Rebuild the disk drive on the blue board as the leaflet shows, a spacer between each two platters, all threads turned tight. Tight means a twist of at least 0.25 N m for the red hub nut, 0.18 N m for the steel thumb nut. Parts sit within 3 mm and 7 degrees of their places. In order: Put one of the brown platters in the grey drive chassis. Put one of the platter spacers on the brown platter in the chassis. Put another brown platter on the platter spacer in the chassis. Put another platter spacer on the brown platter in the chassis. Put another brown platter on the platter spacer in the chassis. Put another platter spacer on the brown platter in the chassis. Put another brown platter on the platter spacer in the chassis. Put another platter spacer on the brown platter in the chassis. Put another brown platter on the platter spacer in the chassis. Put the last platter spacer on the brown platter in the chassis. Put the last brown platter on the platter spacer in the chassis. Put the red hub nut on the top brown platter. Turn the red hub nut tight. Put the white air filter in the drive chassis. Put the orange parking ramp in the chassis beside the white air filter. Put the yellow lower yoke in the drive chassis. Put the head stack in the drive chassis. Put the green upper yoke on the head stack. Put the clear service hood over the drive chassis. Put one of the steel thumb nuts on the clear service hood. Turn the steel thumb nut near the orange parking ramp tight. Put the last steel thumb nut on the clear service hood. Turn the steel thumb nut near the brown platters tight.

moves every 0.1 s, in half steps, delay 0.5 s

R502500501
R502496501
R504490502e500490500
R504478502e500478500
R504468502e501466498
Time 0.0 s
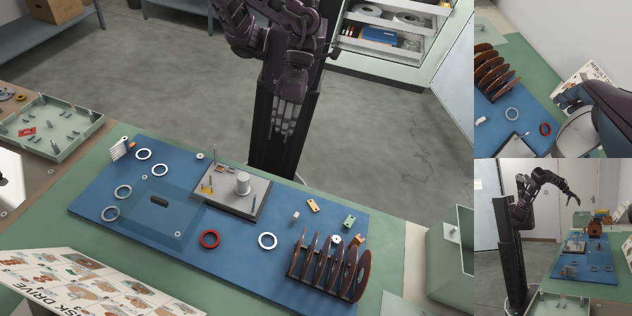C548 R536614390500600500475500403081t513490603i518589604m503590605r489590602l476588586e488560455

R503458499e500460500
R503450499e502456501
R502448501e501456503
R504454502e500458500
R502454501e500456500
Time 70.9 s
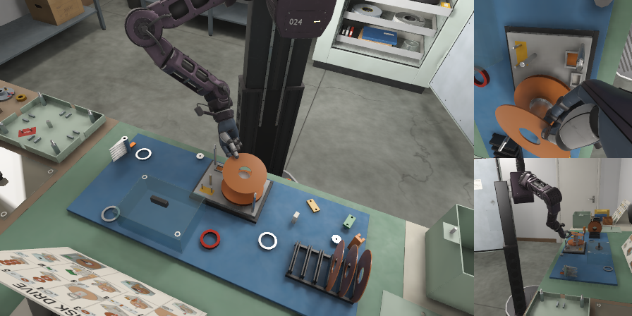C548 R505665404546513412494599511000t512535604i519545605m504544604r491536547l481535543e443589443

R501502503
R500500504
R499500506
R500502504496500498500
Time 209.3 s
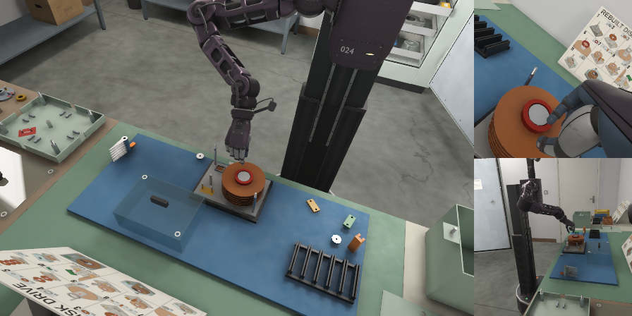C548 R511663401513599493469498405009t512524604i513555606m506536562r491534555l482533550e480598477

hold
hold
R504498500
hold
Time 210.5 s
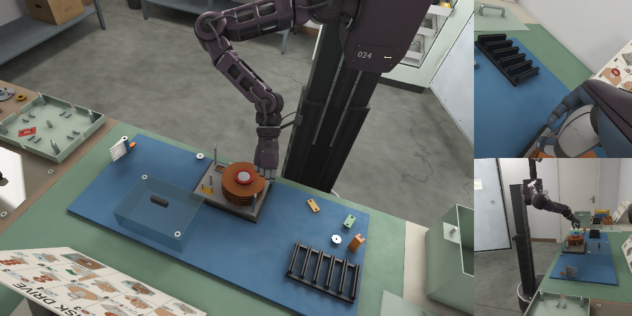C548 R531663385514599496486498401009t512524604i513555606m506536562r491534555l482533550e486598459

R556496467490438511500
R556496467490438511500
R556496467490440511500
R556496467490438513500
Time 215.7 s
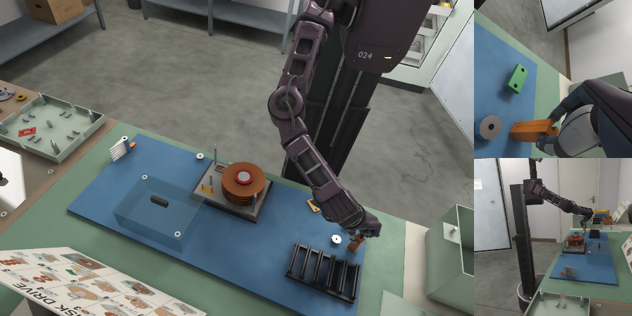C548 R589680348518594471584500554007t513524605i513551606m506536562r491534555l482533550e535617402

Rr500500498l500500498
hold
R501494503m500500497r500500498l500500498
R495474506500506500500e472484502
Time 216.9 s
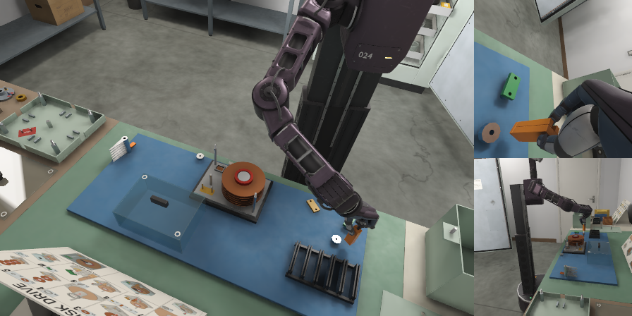C548 R585673350515594469589501545005t513526604i514549605m506537554r492534549l482533544e525613405

R423474559501566498500
R421474558500566500500
R420476557500566500500
R421476555500566500500
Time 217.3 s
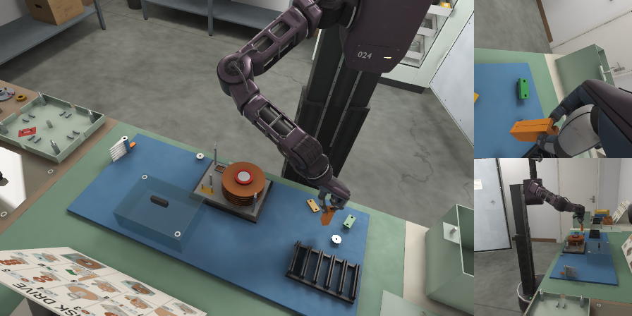C548 R566667363499594465600501499005t513526604i514549605m506538553r492535548l482534543e503607421

R421476555500566500500
R421476555500566500500
R420476553502566501500
R420476553502566501500
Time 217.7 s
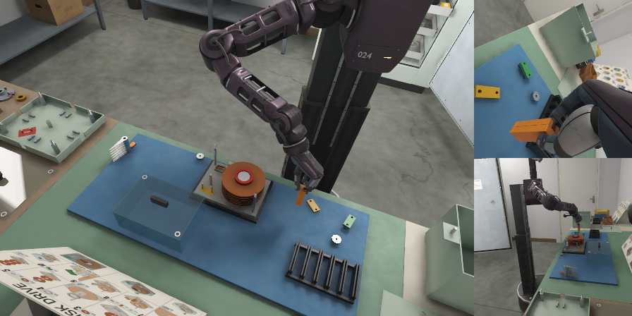C548 R549661375484594469589500454005t513526604i514549605m506538553r492535548l482535543e491602441

R420478553500566500500
R419478554500566500500
R417476553500566500500
R417482553502566501500
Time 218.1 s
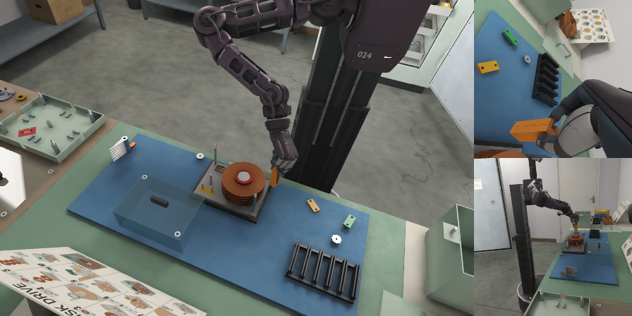C548 R531656387473594480558500419005t513526604i514549605m506538553r492535548l482535543e485594457

R420490553502564501500
R428508548502558501500
R443530537501548503500
R463562522501530503500
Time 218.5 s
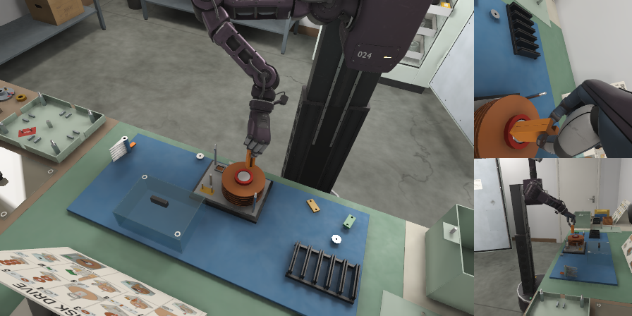C548 R516652397467594493521500402005t513526604i514549605m506538553r492535548l482535543e484582467

R483586512500516500500
R496586505
R502568501
R504536500
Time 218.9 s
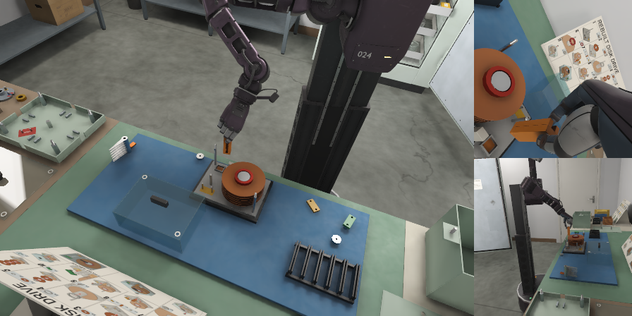C548 R498651409468594509472500404005t513526604i514549605m506538553r492535548l482535543e484572473

hold
hold
hold
hold
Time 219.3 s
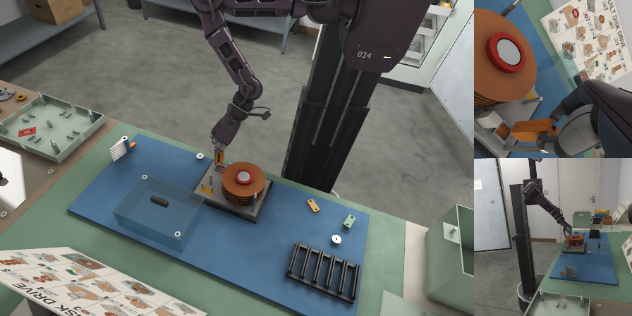C548 R494667412469594513462500408005t513526604i514549605m506538553r492535548l482535543e484581469

hold
R502500496
hold
hold
R501498498
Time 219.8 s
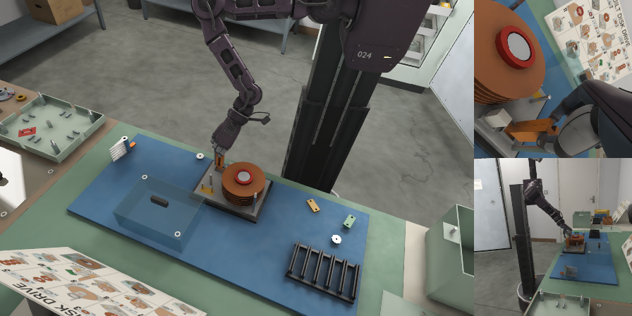C548 R494670412469594513462500408005t513526604i514549605m506538553r492535548l482535543e484584468

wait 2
R503508499501506498500
R503516499503512495500t502512496r500501499
R501520498
R501520498501504498500
hold
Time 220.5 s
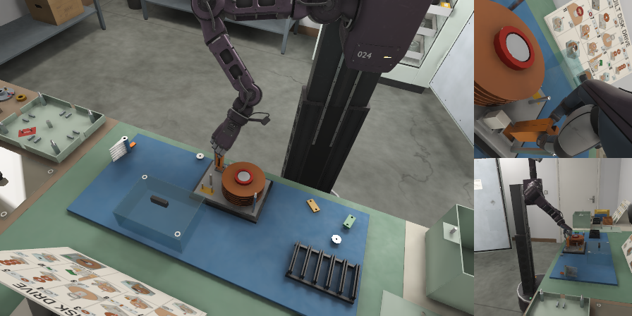C548 R494670411469594513462500408005t513526604i514549605m506538553r492535548l482535543e484585468

hold
hold
R502500501t501506498i500495498
Rt499500500i500499500
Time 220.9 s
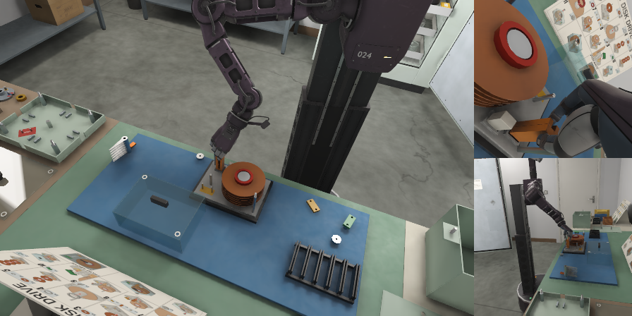C548 R494673411472595515457502410005t513526604i514549605m506538553r492536547l482535543e484587467

Rt500498500i500502500
Rt500496500i500504500
R503498499t500494500i500508500m500500502r500500501l500500501
Ri499509500m500500503r500497503l500499503
Rt500499500i500505500m500500505r500499504l500499502
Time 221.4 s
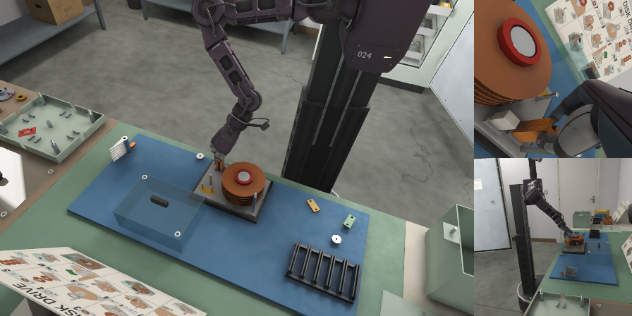C548 R494675411472595515457502410005t513526604i514549605m506538553r492536547l482535543e484588467

Rt500501500i500501500m500500505r500498504l501499504
R503488499i500499500m499500505r500499505l500500503
R503466499m499499504r500499504
R503444499m500499503r500500503
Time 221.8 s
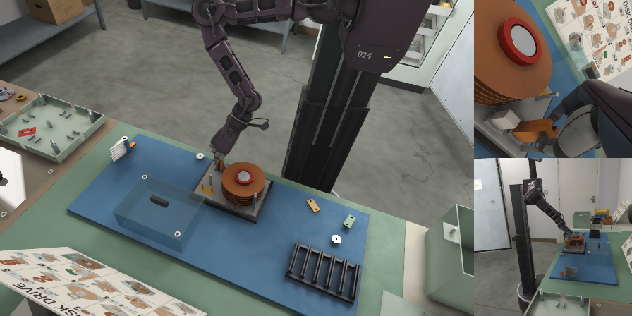C548 R494675412472595515457502410011t513522604i513554605m506538553r492536547l482535543e484588467

R502428501l501499502
R503430499m500500501
R503444499
R503464499
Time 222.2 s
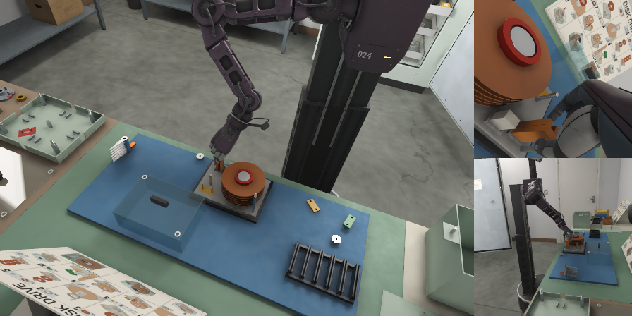C548 R494675412472595515457502410015t513520604i513558605m506538558r492534551l482534547e484588467

hold
R501496498
hold
hold
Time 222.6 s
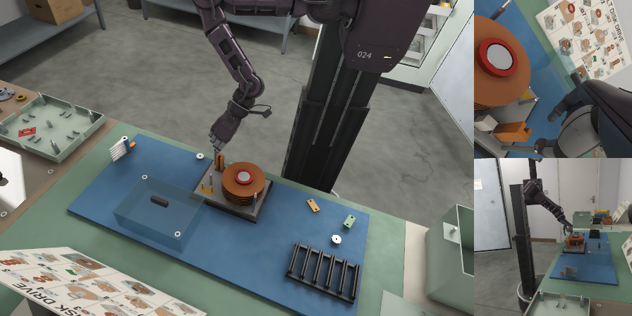C548 R494661411472595515457502410014t513521604i513558605m505536562r492534555l482533549e484578470

B497497500
B490487500
R501500503 B480475500
B473466499
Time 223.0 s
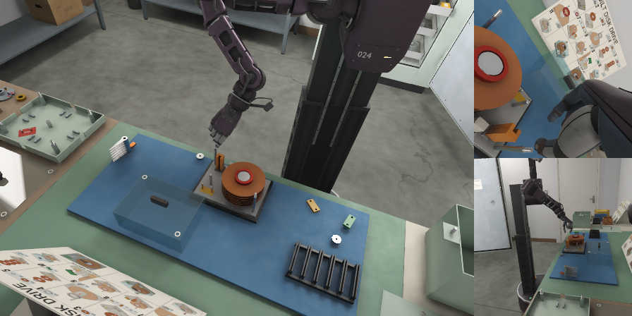C548 R494656411472595515457502410014t513521604i513558605m505537562r492534555l482533550e484575471

B471464499
R497500505500500500500 B475469499
R506498496 B485482500
hold
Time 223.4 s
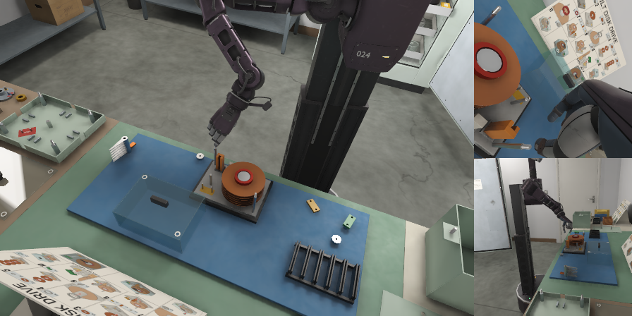C548 R492656413471595516457502410014t513521604i513558605m505537562r492534555l482533550e482575473

hold
hold
hold
hold
